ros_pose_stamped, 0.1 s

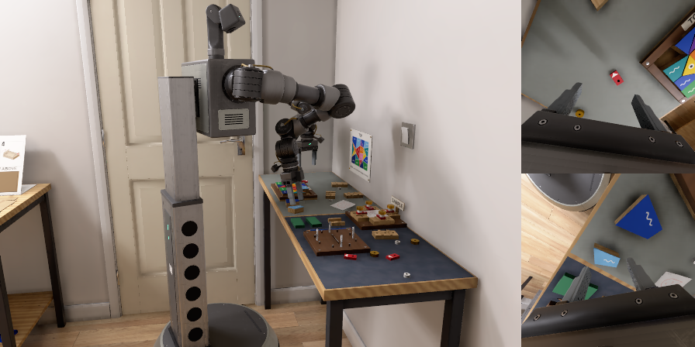R 303 -180 53, 13 -17 -98, 82 57 1, 64. L 592 215 94, 0 0 -100, -98 -17 0, 90. Base. Camera -476 -1504 527, 41 88 -23, 90 -43 -1
right_pose: {position: {x: 0.3031, y: -0.1800, z: 0.0535}, orientation: {x: 0.463, y: 0.880, z: -0.046, w: 0.096}}
right_gripper: {position: 0.0643}
left_pose: {position: {x: 0.5921, y: 0.2147, z: 0.0940}, orientation: {x: -0.766, y: 0.643, z: 0.002, w: 0.000}}
left_gripper: {position: 0.0897}
base: {forward: 0.0000, left: 0.0000, turn_left: 0.000}

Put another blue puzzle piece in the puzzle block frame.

right_pose: {position: {x: 0.3035, y: -0.1808, z: 0.0520}, orientation: {x: 0.460, y: 0.882, z: -0.046, w: 0.094}}
left_pose: {position: {x: 0.6172, y: 0.2461, z: 0.0937}, orientation: {x: -0.766, y: 0.643, z: 0.002, w: 0.001}}
